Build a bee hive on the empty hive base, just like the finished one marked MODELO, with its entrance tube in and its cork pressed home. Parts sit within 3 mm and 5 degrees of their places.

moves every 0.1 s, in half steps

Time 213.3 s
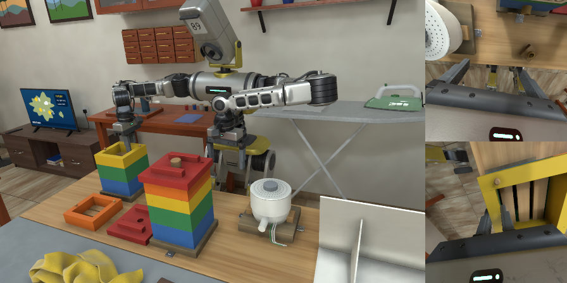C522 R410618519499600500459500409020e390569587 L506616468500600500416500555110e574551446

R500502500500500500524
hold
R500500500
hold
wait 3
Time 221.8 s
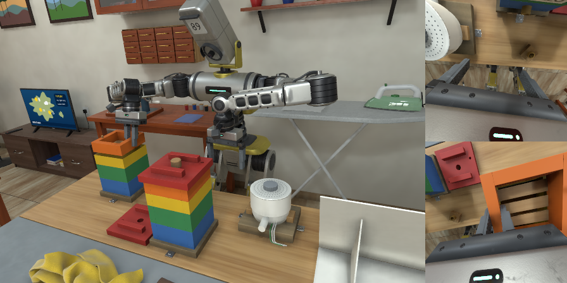C522 R417605498489597477409500542020e389568572 L506616468500600500416500555110e574551446

R500514500
R498514499
R498508499
hold
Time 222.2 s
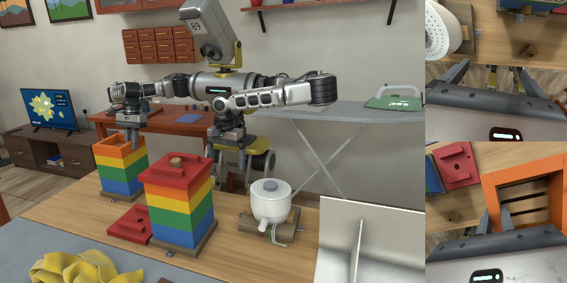C522 R417607498489597477409500542020e389569572 L506616468500600500416500555110e574551446

hold
R500502500502500501524
hold
R500500500
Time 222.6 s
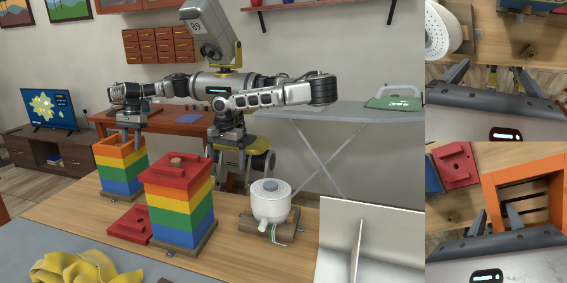C522 R417608498489597477409499542044e389569572 L506616468500600500416500555110e574551446

hold
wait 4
R500480500
R500460500
R500446500
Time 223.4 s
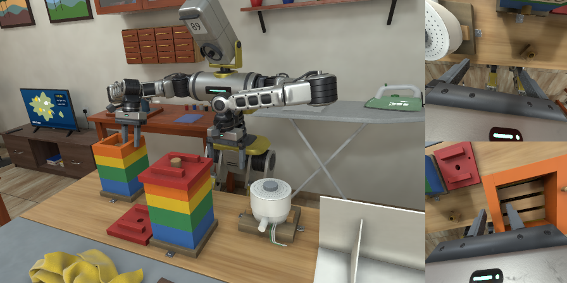C522 R417603498489597477409499542044e389568571 L506616468500600500416500555110e574551446

R503440492500504497500
R518442461500520493500
R532454424503538490500e517472399
R542474400505556486500e529458386
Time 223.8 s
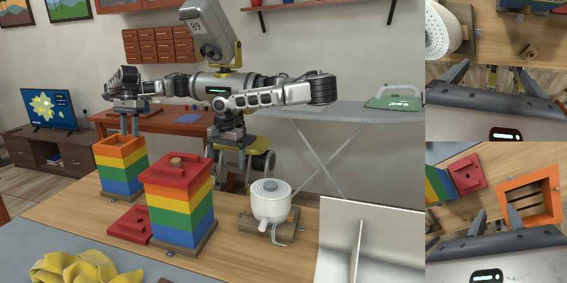C522 R421591489490597479416503555044e391563558 L506616468500600500416500555110e574551446

R546492393504568483500e541464387
R545516395504572483500e549488393
R543542401504574483500e553512401
R536572418505576486500
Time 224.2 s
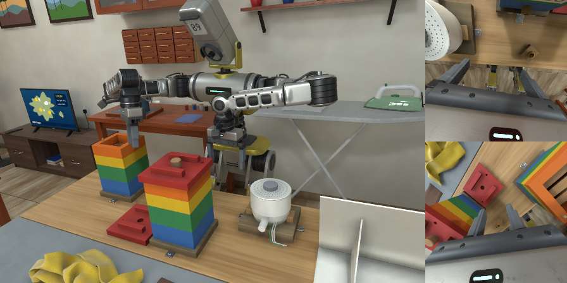C522 R430594466494599488457508590044e401559534 L506616468500600500416500555110e574551446

R527596438506576487500
R517614458507574490500
R512620472507574490500
R509620484506570492500
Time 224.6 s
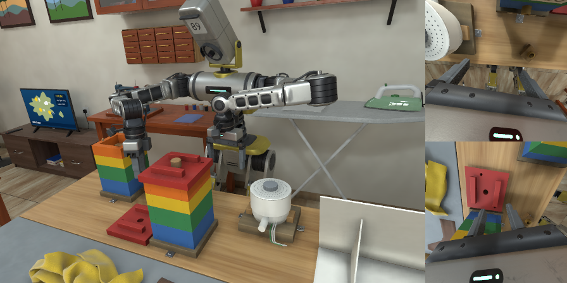C522 R435614456497600496506505600044e408570524 L506616468500600500416500555110e574551446

R506614492506560495500
R502590497504536498500
R500562500501514498500
R500532500
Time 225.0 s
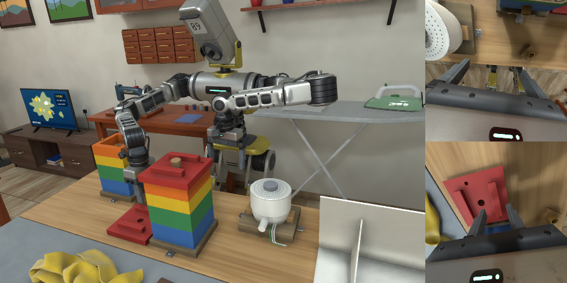C522 R436637455500600500542499591044e411580523 L506616468500600500416500555110e574551446

hold
R500500500
hold
R500502500
R500518500
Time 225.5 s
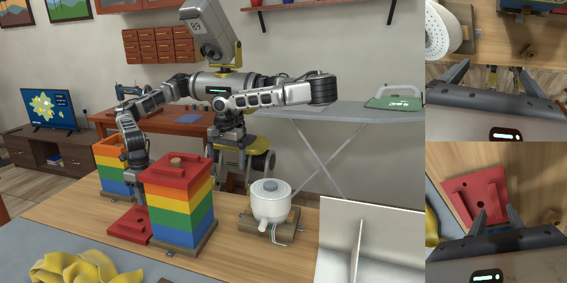C522 R436638455500600500542500591044e412580523 L506616468500600500416500555110e574551446

R500536500
R500542500
R500540500
R500534500
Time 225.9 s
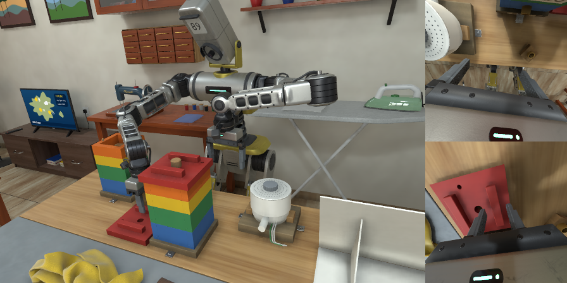C522 R435646455500600500542500591044e413584523 L506616468500600500416500555110e574551446

R502530501
R500518500
hold
hold
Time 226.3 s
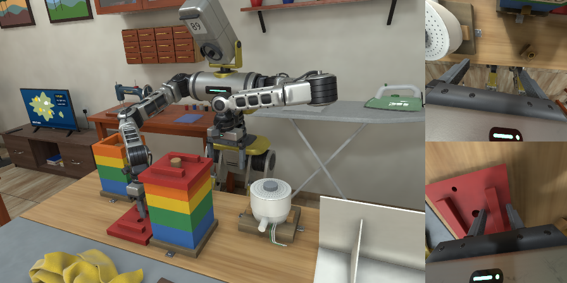C522 R436651455500600500542500591044e414586523 L506616468500600500416500555110e574551446

R500500500499500502460
R500500500499500502460
R500500500500500500460
R500498500500500500481
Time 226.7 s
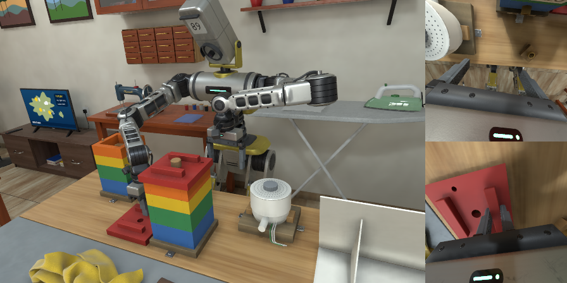C522 R436651455500600500542500591019e413586523 L506616468500600500416500555110e574551446

hold
hold
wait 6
R498478499
R497458498
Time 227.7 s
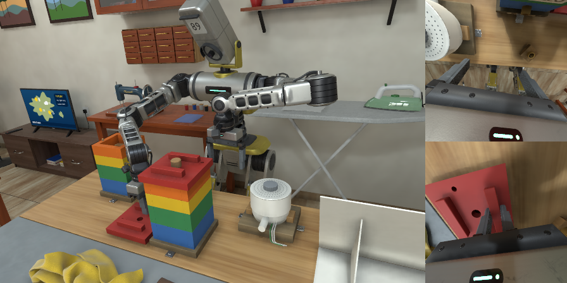C522 R435648455500600500542500591019e413585523 L506616468500600500416500555110e574551446

R493444500
R487434501
R474414499500500500500
R460398498
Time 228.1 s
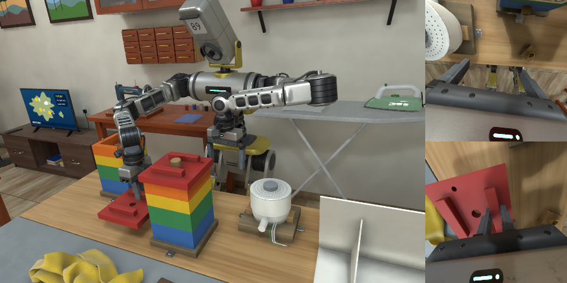C522 R431631455500600500542500591019e410578523 L506616468500600500416500555110e574551446

R450392499
R443392501
R441394507
R441396514
